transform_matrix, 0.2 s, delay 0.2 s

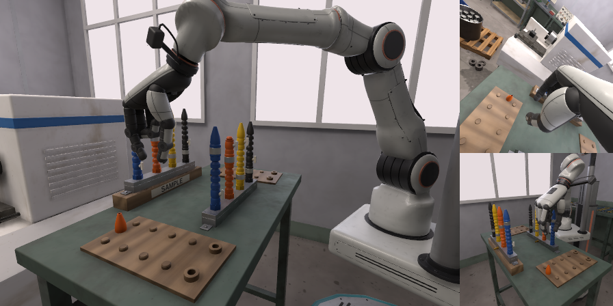R 416 607 1006, 0 -2 -100, 92 38 -1, 20, tips 22 38 177, 21 96 178, 9 61 103, -14 58 93, -31 56 84. Base. Camera -70 804 1108, 73 -65 -20, -66 -75 1
matrix: -0.383 0.924 -0.005 0.416 0.923 0.383 -0.018 0.607 -0.015 -0.011 -1.000 1.006; gripper: 0.020; thumb: 0.022 0.038 0.177; index: 0.021 0.096 0.178; middle: 0.009 0.061 0.103; ring: -0.014 0.058 0.093; little: -0.031 0.056 0.084
base: 0.000 0.000 0.000

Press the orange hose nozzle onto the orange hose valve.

matrix: -0.383 0.924 0.000 0.441 0.924 0.383 -0.006 0.665 -0.005 -0.002 -1.000 0.936; thumb: 0.022 0.037 0.177; index: 0.021 0.095 0.178; middle: 0.009 0.062 0.105; little: -0.030 0.056 0.084
